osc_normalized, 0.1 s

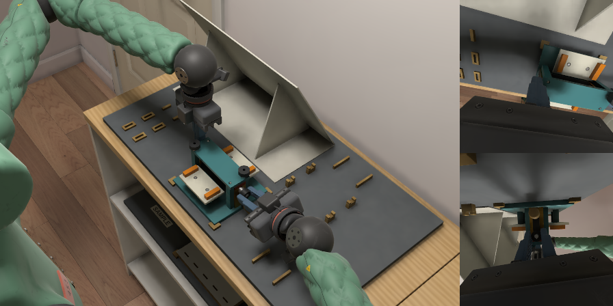R 572 -12 83, 1 94 -34, -98 -5 -17, 19. L 573 176 107, 0 1 -100, 5 -100 -1, 0. Camera 108 -620 1033, 39 56 -73, 82 -57 -1

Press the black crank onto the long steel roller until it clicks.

[0.000, -0.001, 0.000, 0.000, 0.000, 0.000, 1.00, 0.000, -0.001, 0.000, 0.000, 0.000, 0.000, 1.00]
